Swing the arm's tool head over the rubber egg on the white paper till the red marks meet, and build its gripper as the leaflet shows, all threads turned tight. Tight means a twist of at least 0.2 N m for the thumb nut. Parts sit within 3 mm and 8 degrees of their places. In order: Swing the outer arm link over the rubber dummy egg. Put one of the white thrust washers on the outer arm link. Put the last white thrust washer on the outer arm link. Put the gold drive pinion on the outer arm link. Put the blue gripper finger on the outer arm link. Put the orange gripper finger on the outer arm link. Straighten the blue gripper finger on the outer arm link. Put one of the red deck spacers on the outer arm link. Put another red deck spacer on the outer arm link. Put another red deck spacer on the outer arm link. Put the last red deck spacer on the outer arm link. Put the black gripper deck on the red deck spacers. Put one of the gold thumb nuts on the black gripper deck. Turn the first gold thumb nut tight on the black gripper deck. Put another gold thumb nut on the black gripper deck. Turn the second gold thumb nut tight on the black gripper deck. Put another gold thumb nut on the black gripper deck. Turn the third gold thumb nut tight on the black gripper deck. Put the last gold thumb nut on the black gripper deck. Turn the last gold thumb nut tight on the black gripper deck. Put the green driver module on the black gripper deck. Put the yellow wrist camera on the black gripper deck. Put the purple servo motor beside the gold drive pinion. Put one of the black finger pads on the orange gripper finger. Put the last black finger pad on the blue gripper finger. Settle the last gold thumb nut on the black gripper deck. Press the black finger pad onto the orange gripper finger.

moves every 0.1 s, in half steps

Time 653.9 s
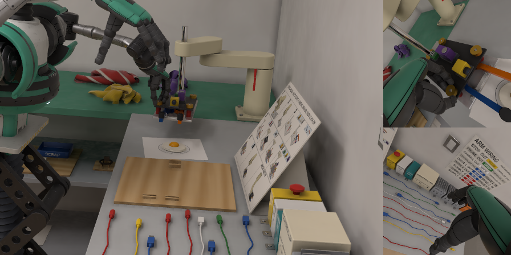C518 R480565540500600500600500493096t515488623i521606624m504606625r487607622l472604602e393572537 L487645767501600501444501417020t515472624i524436626m506438625r490460566l478461559e400592793

Lm500505500
Lt500499500i500502499m500500499
Lt500491498i499506498m500503498r500500499l501500499
Lt501487497i499507498m500504498r500500497l501500497
Lt501484496i498509498m500507498
L503500497t502483495i498510497m499507497r500500497
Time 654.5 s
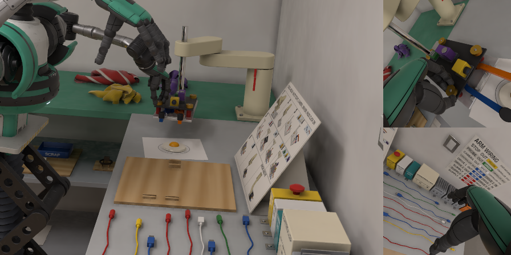C518 R480565540500600500600500493096t515488623i521606624m504606625r487607622l472604602e393572537 L487645767501600501444501417016t515470624i524437625m507440625r490460564l479461557e400592793

L505500494r500500497l501500498
L505500494t502482494i498511496m499508496l501499498
Li498512496r500500497l500499498
Lt503479493i498513496m500509496r500500497l500500498
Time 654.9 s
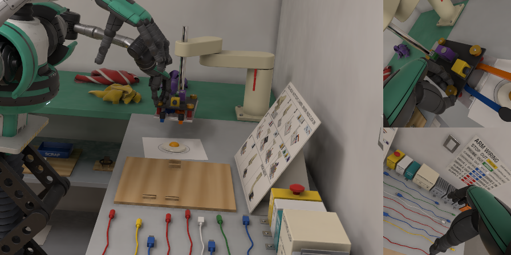C518 R480565540500600500600500493096t515488623i521606624m504606625r487607622l472604602e393572537 L487645766501600501444501417015t515470624i523438625m505441624r490460561l479460555e402592793

Lt503477492i498514495m500510495l500500498
Lt502482494i499511496m500508496
Lt501494499i499504499m500503499r500500501l500499500
Lt500501500i500499500m500499500l500500501
Lt500502500i499498500
Lt500502500i500498500m500498500
Lt500502500i500498500m500498500
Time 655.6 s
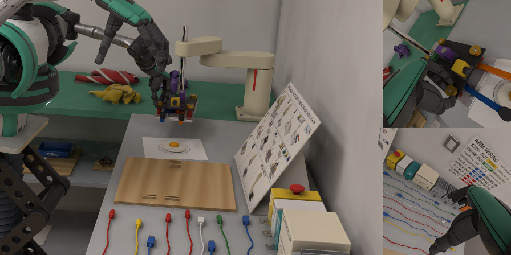C518 R480565540500600500600500493096t515488623i521606624m504606625r487607622l472604602e393572537 L487645766501600501444501417020t514472624i524435626m506439625r491460560l479460554e402592793

Lt500505500i500494500m500492500r500500501l500500501
Lt500508500i500492500m500486500r500500502l500500502
Li500493500m500488500
Lt501504500m501494500r500500502l500500502
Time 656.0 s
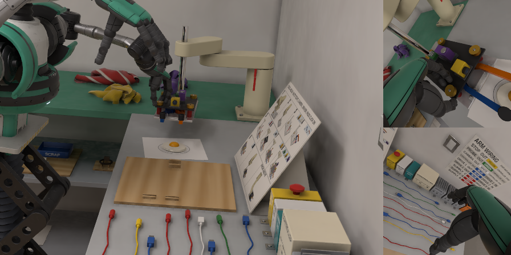C518 R480565540500600500600500493096t515488623i521606624m504606625r487607622l472604602e393572537 L488645766501600501444501417036t514479624i524428626m506427625r491460562l479460555e402592793

Lm501500500r500500502
Ll500500502
L500496500r500500502
L500478500l500500502
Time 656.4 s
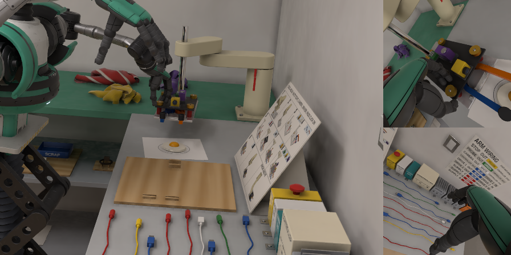C518 R480565540500600500600500493096t515488623i521606624m504606625r487607622l472604602e393572537 L488644766501600501444501417039t515480624i524427626m507426625r491460564l478460558e402592793

L500460500t500501501i500498500m500498501r500500502
L501446493r499499502l501501502
L504440483t500501500m500499500
L511442454
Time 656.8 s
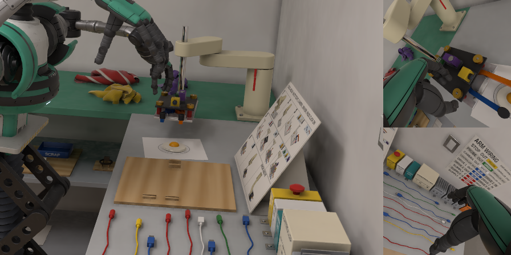C518 R480565540500600500600500493096t515488623i521606624m504606625r487607622l472604602e393572537 L488633763501600501444501417041t515481625i524425626m507425625r490460566l479461560e403591793

L516450426
L519456411
Re500500500 L518460408e593444477
L517460409
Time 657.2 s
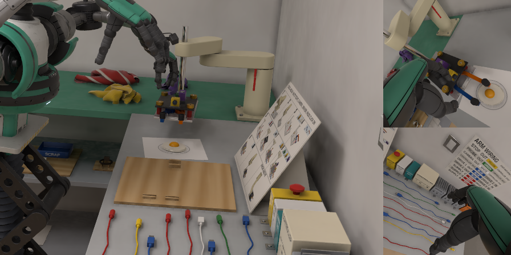C518 R480565540500600500600500493096t515488623i521606624m504606625r487607622l472604602e393572537 L492623744501600501444501417041t515481624i524425626m507425625r490460566l479461560e421582790

L516460416
L512472434
L508480454
L504490477
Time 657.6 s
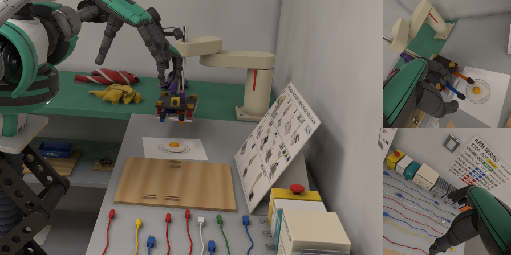C518 R480565540500600500600500493096t515488623i521606624m504606625r487607622l472604602e393572537 L494618732501600501444501417041t515481624i524425626m507425625r490460566l479461560e434573783

hold
hold
hold
L509518508
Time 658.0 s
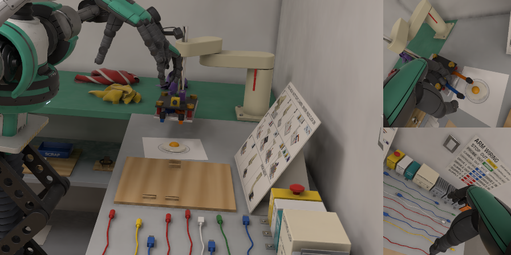C518 R480565540500600500600500493096t515488623i521606624m504606625r487607622l472604602e393572537 L495618732501600501444501417041t515481624i524425626m507425625r490460566l479461560e435573783

L520538514
L529556522499500502500
L535566527
L535570527
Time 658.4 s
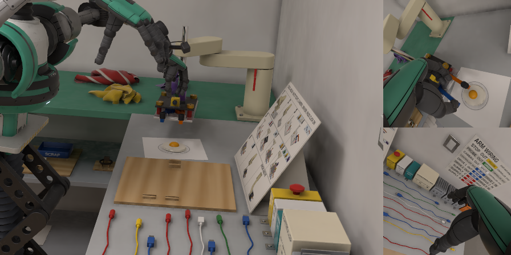C518 R480565540500600500600500493096t515488623i521606624m504606625r487607622l472604602e393572537 L501630736500600500444500417041t515481624i524425626m507425625r490460566l479461560e435576783

L533566526e503510500
L526550519
L518534513
L509518508
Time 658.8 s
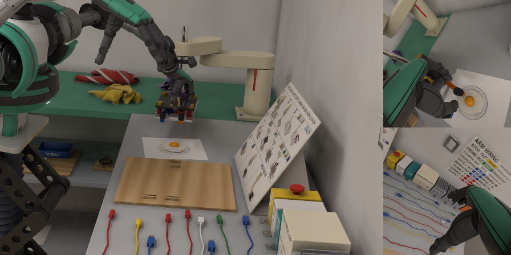C518 R480565540500600500600500493096t515488623i521606624m504606625r487607622l472604602e393572537 L506640740500600500444500417041t515481624i524425626m507425625r490460566l479461560e436578783

hold
hold
hold
L501514498t500497500i500503500m500502500
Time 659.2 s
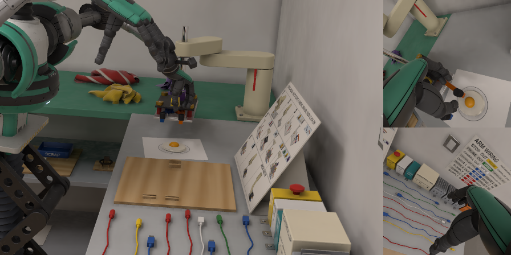C518 R480565540500600500600500493096t515488623i521606624m504606625r487607622l472604602e393572537 L506641740500600500444500417041t515481624i524425626m507425625r490460566l479461560e436578783

L501530498t500496500r500500499
L501536498t500498500r501500500
L500530500t500496500i500502500m500502500r500500499
L500518500t499500500i500501500m500501500r500500501
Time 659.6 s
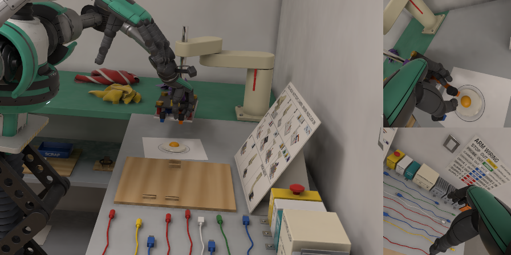C518 R480565540500600500600500493096t515488623i521606624m504606625r487607622l472604602e393572537 L506647740500600500444500417035t515477624i524428626m507428625r490460566l479461560e438580782

L500506500498500499500t500501500r499500500
Lt500501500
Lt500497500i500504500m500502500
Lt500491500i500509500m500508500
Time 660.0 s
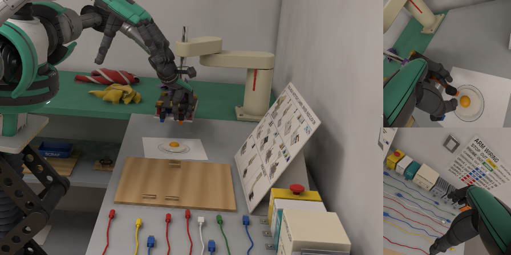C518 R480565540500600500600500493096t515488623i521606624m504606625r487607622l472604602e393572537 L506648740501600500444500417032t515477624i524430626m507429625r490460566l479461560e438580783

Lt500488500i500513500m500512500r501500500
Lt500490500i500506500m500511500
Lt500496500i500505500m500505500
Lt500499499i500503499m500500499
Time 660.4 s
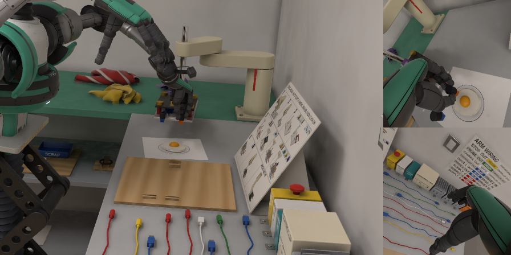C518 R480565540500600500600500493096t515488623i521606624m504606625r487607622l472604602e393572537 L506648740501600500444500417014t515468625i524439626m507440625r491460566l479461560e438580783

Lt501494498i499506499m500501499r500500498l500500499
Lt501488496i498507497m499504498r500500497l500500497
Ll501500497
Lt501488497i499507498m500504499r500500497
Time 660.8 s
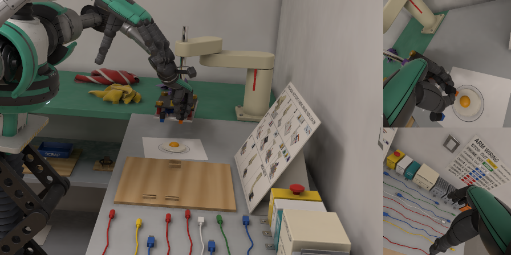C518 R480565540500600500600500493096t515488623i521606624m504606625r487607622l472604602e393572537 L507648740501600500444500417011t514467624i523441625m506441624r491460563l479461557e438580783

Lr500500497l501499497
Lt502491497m500502499
Lt501492498i499506498r499500497
Lr499500497l500500498
L499500502l500500498
